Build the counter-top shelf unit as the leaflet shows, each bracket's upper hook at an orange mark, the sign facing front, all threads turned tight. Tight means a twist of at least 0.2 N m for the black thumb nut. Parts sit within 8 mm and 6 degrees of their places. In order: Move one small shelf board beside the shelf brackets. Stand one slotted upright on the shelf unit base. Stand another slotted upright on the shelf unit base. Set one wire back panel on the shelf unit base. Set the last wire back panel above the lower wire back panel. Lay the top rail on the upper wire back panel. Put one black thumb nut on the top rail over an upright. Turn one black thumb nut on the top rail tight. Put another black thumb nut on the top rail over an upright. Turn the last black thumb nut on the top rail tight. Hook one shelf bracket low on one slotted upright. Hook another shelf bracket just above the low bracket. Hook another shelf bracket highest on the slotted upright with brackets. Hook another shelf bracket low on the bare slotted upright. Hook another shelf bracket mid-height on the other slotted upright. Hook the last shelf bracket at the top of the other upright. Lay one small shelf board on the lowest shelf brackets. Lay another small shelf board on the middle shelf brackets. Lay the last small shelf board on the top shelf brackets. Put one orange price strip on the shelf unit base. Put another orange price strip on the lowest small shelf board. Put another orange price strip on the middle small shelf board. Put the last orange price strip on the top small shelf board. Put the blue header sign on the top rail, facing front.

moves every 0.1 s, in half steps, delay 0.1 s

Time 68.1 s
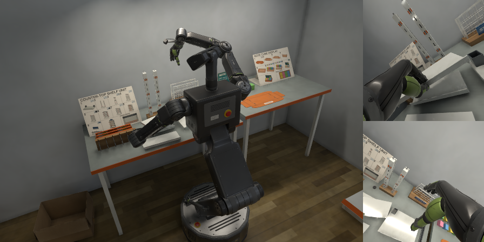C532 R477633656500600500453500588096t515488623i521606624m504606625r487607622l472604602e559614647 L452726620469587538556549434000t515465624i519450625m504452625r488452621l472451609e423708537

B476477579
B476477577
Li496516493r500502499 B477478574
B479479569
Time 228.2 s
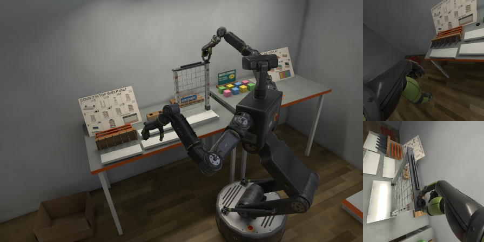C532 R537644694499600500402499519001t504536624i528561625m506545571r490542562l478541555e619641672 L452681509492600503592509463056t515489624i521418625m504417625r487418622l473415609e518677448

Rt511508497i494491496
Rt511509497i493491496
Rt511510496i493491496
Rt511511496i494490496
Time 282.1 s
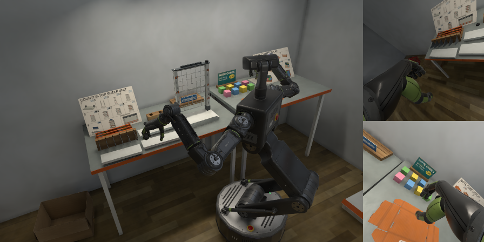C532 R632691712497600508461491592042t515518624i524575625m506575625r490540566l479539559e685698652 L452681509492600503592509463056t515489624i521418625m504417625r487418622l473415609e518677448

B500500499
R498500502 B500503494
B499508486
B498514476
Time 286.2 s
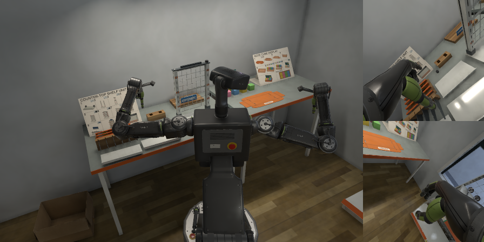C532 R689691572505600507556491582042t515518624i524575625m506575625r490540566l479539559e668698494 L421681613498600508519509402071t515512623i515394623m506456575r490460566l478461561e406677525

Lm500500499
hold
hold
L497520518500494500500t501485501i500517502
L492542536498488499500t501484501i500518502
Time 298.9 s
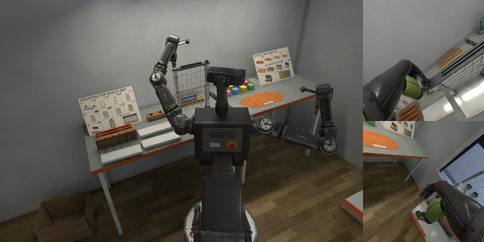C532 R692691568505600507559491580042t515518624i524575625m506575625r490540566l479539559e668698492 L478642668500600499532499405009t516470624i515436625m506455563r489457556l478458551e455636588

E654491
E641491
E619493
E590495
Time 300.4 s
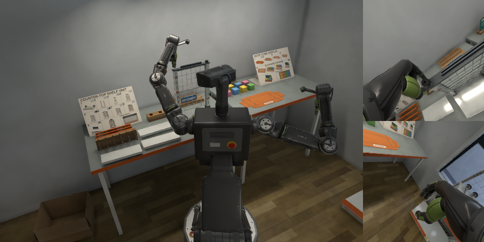C532 R692691568505600507559491580042t515518624i524575625m506575625r490540566l479539559e668698492 L478643668500600499532500405009t516470624i515436625m506455563r489457556l478458551e455636588

L497510501499502502500
L497510501
L499510502
L497510501
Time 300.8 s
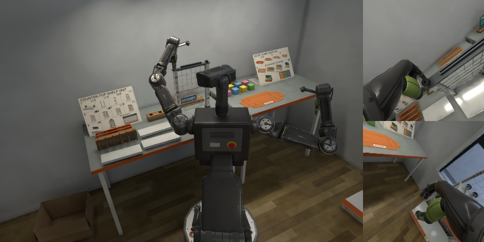C532 R692691568505600507559491580042t515518624i524575625m506575625r490540566l479539559e668698492 L478645668499600499531500405009t516470624i515436625m506455563r489457556l478458551e454638589

L497498498
hold
L497500501
hold
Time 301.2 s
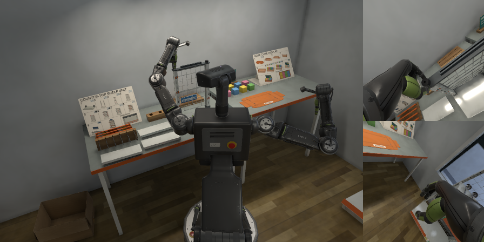C532 R692691568505600507559491580042t515518624i524575625m506575625r490540566l479539559e668698492 L478645668499600499531499405009t516470624i515436625m506455563r489457556l478458551e454638589

hold
hold
L498490499
L498484499
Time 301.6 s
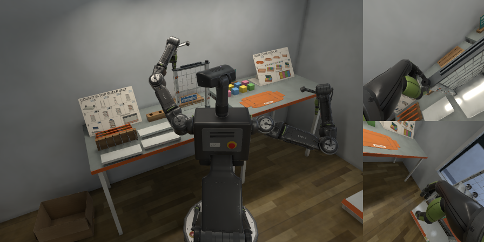C532 R692691568505600507559491580042t515518624i524575625m506575625r490540566l479539559e668698492 L478644668499600499532499405009t516470624i515436625m506455563r489457556l478458551e455637589

L498486499502500501500
hold
hold
hold
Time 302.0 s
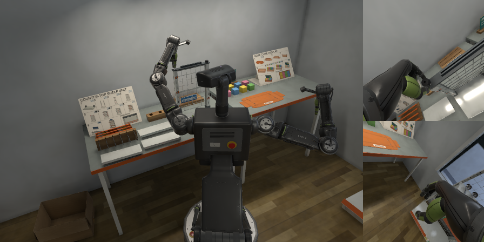C532 R692691568505600507559491580042t515518624i524575625m506575625r490540566l479539559e668698492 L478643668499600500532500405009t516470624i515436625m506455563r489457556l478458551e455637589

hold
L498500499
L501504498
L501508498
L500510500
L498510499
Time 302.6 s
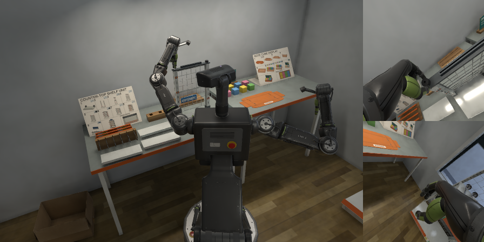C532 R692691568505600507559491580042t515518624i524575625m506575625r490540566l479539559e668698492 L479644668499600500532500405009t516470624i515436625m506455563r489457556l478458551e455638589

L498510499
L498508499
L498504499
hold
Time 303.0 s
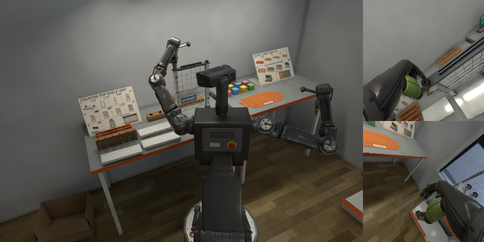C532 R692691568505600507559491580042t515518624i524575625m506575625r490540566l479539559e668698492 L479646668499600500531500405009t516470624i515436625m506455563r489457556l478458551e453638589

L497498501
hold
L498500499
hold
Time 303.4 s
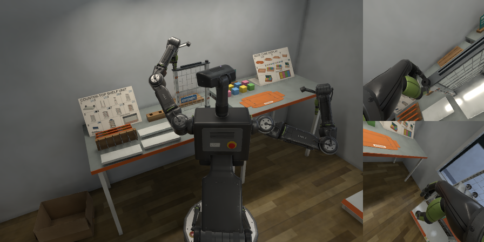C532 R692691568505600507559491580042t515518624i524575625m506575625r490540566l479539559e668698492 L479646668499600500532500405009t516470624i515436625m506455563r489457556l478458551e454638589

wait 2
Lt501493498i501507498m500500501r500500501l500500501
Lt500504500i500496500m500500502r500501502
Lt500505500i500495500m500500503l500501502
Lt501504500m500500503r500501502l501501502
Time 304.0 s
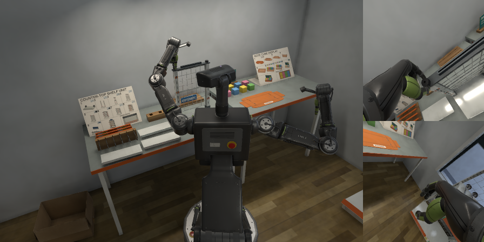C532 R692691568505600507559491580042t515518624i524575625m506575625r490540566l479539559e668698492 L479646668499600500531500405015t516473624i515432625m506455565r490458557l478459552e454638589

Li499498500r500500502l501501502
Lt502501500m500500502r500500502l501500502
Lt501499500i499501500
Lt501495499i501505499m500500502r500500501
Lt500488498i501512498r500500501l500500501
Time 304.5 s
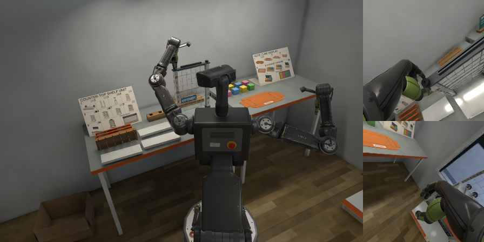C532 R692691568505600507559491580042t515518624i524575625m506575625r490540566l479539559e668698492 L479646668499600500531500405013t517472624i515433625m506456568r490458560l478459554e454638589

Lt500484497i502516497
Lt497487497i502514497m500500501
Lt497487497r500500501
Lt496487496i503514496
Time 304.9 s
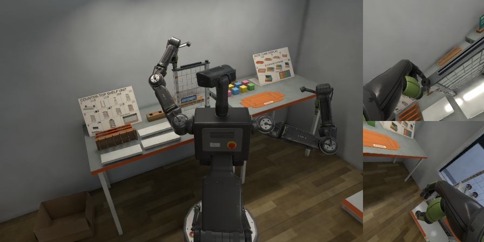C532 R692691568505600507559491580042t515518624i524575625m506575625r490540566l479539559e668698492 L479646668499600500532500405009t515469624i515435625m506456569r490458561l478459555e454638589

Lt496486497i504514496
Lt497485497i505515496m500500501
Lt497484497i505515496
Lt499483497i504516496
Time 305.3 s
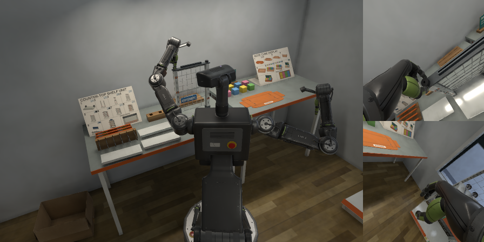C532 R692691568505600507559491580042t515518624i524575625m506575625r490540566l479539559e668698492 L479646668499600500532500405006t508468624i523437626m506456569r490458561l478459555e454638589

Lt500483497l501500501
Lt502484497i499515495
Lt497498500i503502500
Lt496501500i504500500
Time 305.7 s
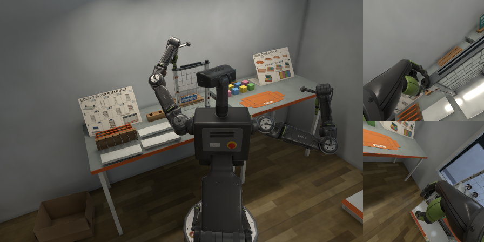C532 R692691568505600507559491580042t515518624i524575625m506575625r490540566l479539559e668698492 L479646668499600500532500405001t503464624i528440626m506456569r490458561l479459556e454638589

Lt496503500i504498500
Lt500505500i500496500
Lt507508500i493493500
Lt514508500i486493500
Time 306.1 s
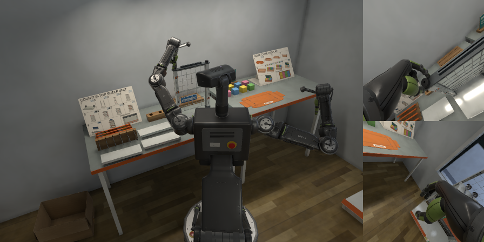C532 R692691568505600507559491580042t515518624i524575625m506575625r490540566l479539559e668698492 L479646668499600500532500405008t502469624i529436626m506456569r490458561l479459556e454638589

Lt516506500i486495500
Lt511500499i491501499
Lt505491498i497508498
Lt501485497i501515497
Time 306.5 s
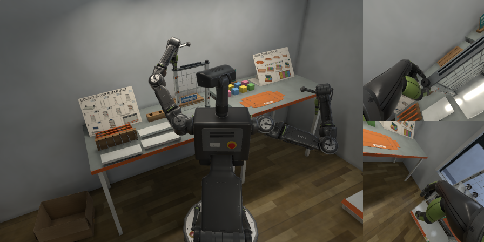C532 R692691568505600507559491580042t515518624i524575625m506575625r490540566l479539559e668698492 L479646668499600500532500405011t517471624i515435625m506456569r490458561l479459556e454638589

Lt497485497i502515497
hold
Lt497487496i503514496
Lt497486496i504514495
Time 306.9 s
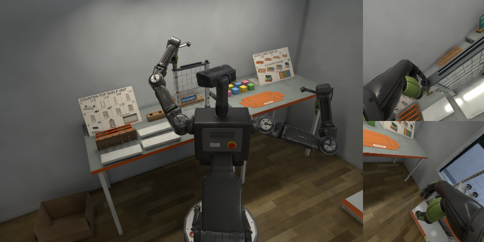C532 R692691568505600507559491580042t515518624i524575625m506575625r490540566l479539559e668698492 L479646668499600500532500405009t515470624i516436626m506456569r490458561l479459556e454638589

Lt497485496i505515495
Lt496484496i504515495
Lt497483497i503515496
Lt499482497i502516496
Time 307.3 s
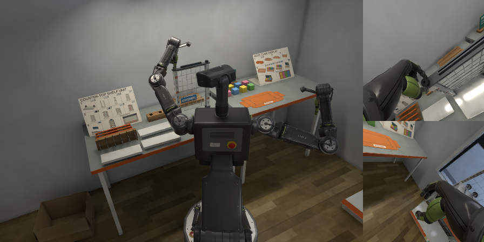C532 R692691568505600507559491580042t515518624i524575625m506575625r490540566l479539559e668698492 L479646668499600500532500405006t507468624i523437626m506456569r490458561l479459556e454638589

Lt501483497i501516496
L496500500t496496500i504504500
Lt496499500i504501500
Lt495502500i504499499
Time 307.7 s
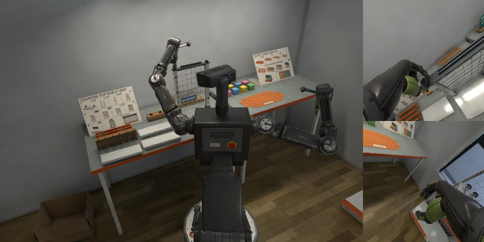C532 R692691568505600507559491580042t515518624i524575625m506575625r490540566l479539559e668698492 L479646668499600500532500405003t501465625i530440626m506456569r490458561l479459556e454638589

Lt498503499i502497499
Lt504506500i496494500
Lt512508500i489492500
Lt516507500i485494500
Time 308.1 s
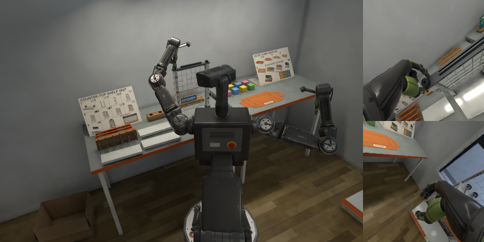C532 R692691568505600507559491580042t515518624i524575625m506575625r490540566l479539559e668698492 L479646668499600500532500405012t507472624i524433626m506456569r490458561l479459556e454638589

Lt513502500i488498500
Lt507495499i494505499
Lt503488498i500513498
Lt501484496i502516496
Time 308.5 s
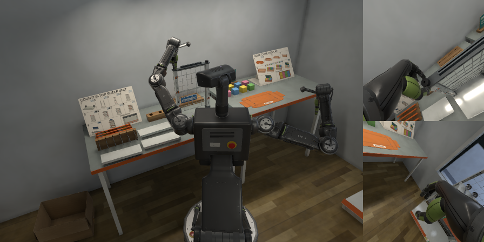C532 R692691568505600507559491580042t515518624i524575625m506575625r490540566l479539559e668698492 L479646668499600500532500405011t517471624i515434625m506456569r490458561l479459556e454638589

Lt497486497
Lt497486496i503514496
Lt496486496i503515496
Lt496485496i504515496
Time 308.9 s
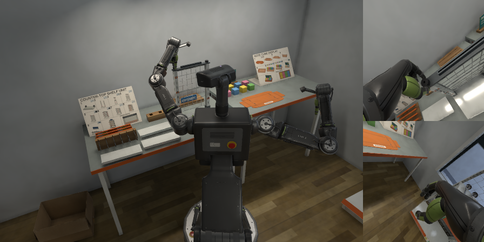C532 R692691568505600507559491580042t515518624i524575625m506575625r490540566l479539559e668698492 L479646668499600500531500405010t514470624i516435626m506456569r490458561l479459556e454638589

Lt496484496i504516495
Lt498483497i505516496
Lt499482497i503516496
Li501516496
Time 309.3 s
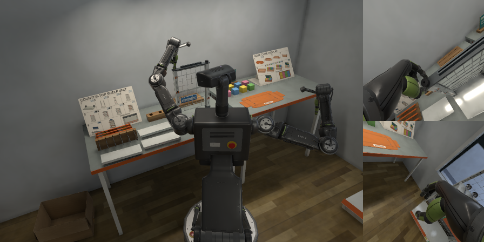C532 R692691568505600507559491580042t515518624i524575625m506575625r490540566l479539559e668698492 L479646668499600500532500405004t505466624i525438626m506456569r490458561l479459556e454638589

Lt503484497
Lt497499500i503502500
Lt496501500i505499499
Lt496503500i504498499
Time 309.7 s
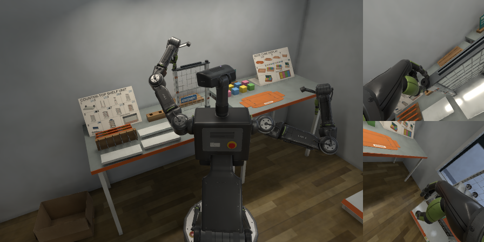C532 R692691568505600507559491580042t515518624i524575625m506575625r490540566l479539559e668698492 L479646668499600500532500405003t501466624i529440626m506456569r490458561l479459556e454638589

Lt501505500i499495500
Lt509507500i492492500
Lt515507500i486493500
Lt515505500i487496500
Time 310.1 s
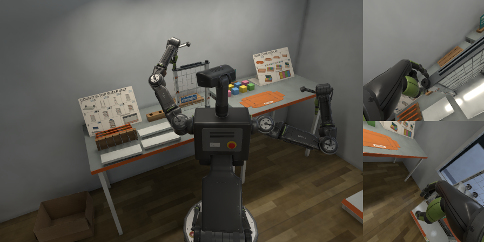C532 R692691568505600507559491580042t515518624i524575625m506575625r490540566l479539559e668698492 L479646668499600500532500405014t510473624i520432625m506456569r490458561l479459556e454638589

Lt509499499i492502499
Lt504490498i498510498
Lt501485497i501516497
Lt498486497i502515497
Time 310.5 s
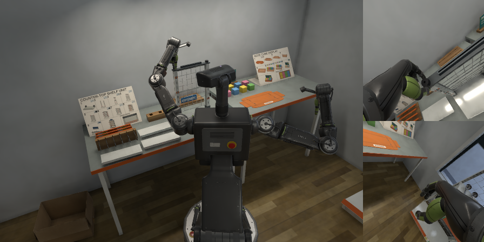C532 R692691568505600507559491580042t515518624i524575625m506575625r490540566l479539559e668698492 L479646668499600500532500405009t517470624i515435625m506456569r490458561l479459556e454638589

Lt497487497
Li503514496
Lt497486496i504514496
Lt497485496i505514496
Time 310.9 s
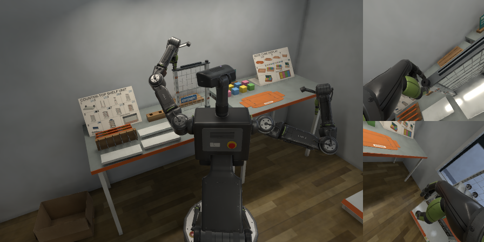C532 R692691568505600507559491580042t515518624i524575625m506575625r490540566l479539559e668698491 L479646668499600500532500405009t512470624i517436626m506456569r490458561l479459556e454638589

Lt497484497i505515496
Lt498483497i504515496
Lt500483497i502515496
Lt502483497i500515496
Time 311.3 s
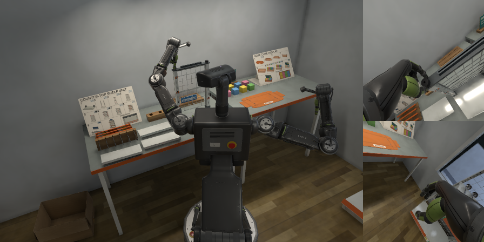C532 R692691568505600507559491580042t515518624i524575625m506575625r490540566l479539559e668698492 L479646668499600500532500405003t505466624i526439626m506456569r490458561l479459556e454638589

Lt497497500i503503500
Lt496500500i504500500
Lt495502500i504498500
Lt499504499i501496499
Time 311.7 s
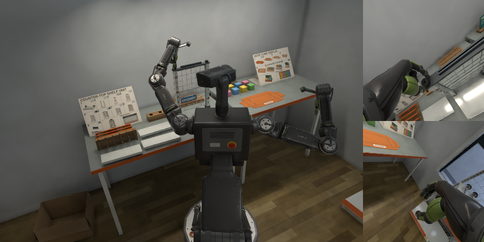C532 R692691568505600507559491580042t515518624i524575625m506575625r490540566l479539559e668698492 L479646668499600500532500405003t500465624i530440626m506456569r490458561l479459556e454638589

Lt506507500i494493500
Lt513508500i487492500
Lt516507500i485494500
Lt512501499i490500499
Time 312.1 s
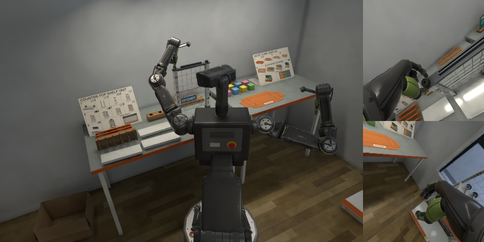C532 R692691568505600507559491580042t515518624i524575625m506575625r490540566l479539559e668698492 L479646668499600500532500405014t511473624i519431626m506456569r490458561l479459556e454638589

Lt506493499i496507499
Lt502486497i501514497
Lt501485497i502515497
Lt497487497i502514497
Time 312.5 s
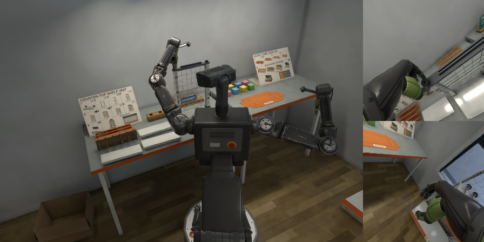C532 R692691568505600507559491580042t515518624i524575625m506575625r490540566l479539559e668698492 L479646668499600500531500405009t516470624i515435625m506456569r490458561l479459556e454638589

hold
Lt496486497i503514496
Lt496485496i504514495
Lt496484496i505515495
Lt497483496i505515495
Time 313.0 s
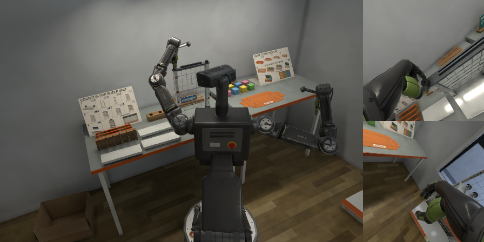C532 R692691568505600507559491580042t515518624i524575625m506575625r490540566l479539559e668698492 L479646668499600500532500405009t512469624i518436626m506456569r490458561l479459556e454638589

Lt498483497i503516496
Lt500483497i501516496
Lt502484497
Lt496498500i504502500
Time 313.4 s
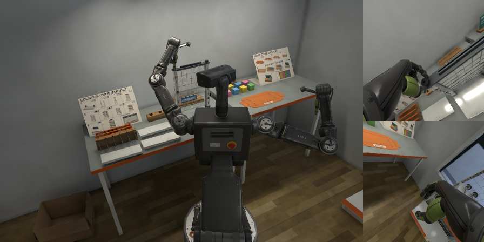C532 R692691568505600507559491580042t515518624i524575625m506575625r490540566l479539559e668698492 L479646668499600500532500405002t503465624i527439626m506456569r490458561l479459556e454638589

Lt495501500i505499499
Lt497503500i503498499
Lt503506500i498494500
Lt510508500i490492500
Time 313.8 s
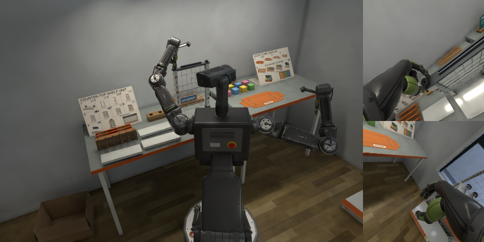C532 R692691568505600507559491580042t515518624i524575625m506575625r490540566l479539559e668698492 L479646668499600500532500405006t500467624i530437625m506456569r490458561l479459556e454638589

Lt515507500i485493500
Lt514503500i488498500
Lt509497499i494504499
Lt503489498i499512498
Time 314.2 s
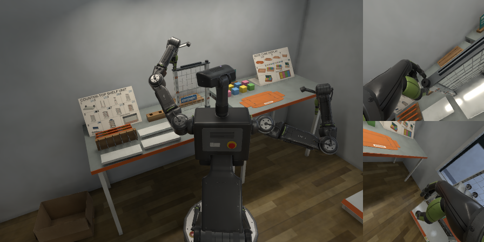C532 R692691568505600507559491580042t515518624i524575625m506575625r490540566l479539559e668698492 L479646668499600500532500405015t515473624i516431625m506456569r490458561l479459556e454638589

Lt501485497i501516497
Lt498486497i502515497
Lt497486496
Li503514496
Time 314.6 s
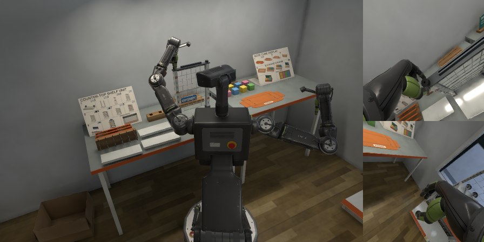C532 R692691568505600507559491580042t515518624i524575625m506575625r490540566l479539559e668698492 L479646668499600500531500405010t515471624i516435626m506456569r490458561l479459556e454638589

Lt497485496i504514495
Lt497484496i505515495
Lt496483496
Lt498482497i503516496
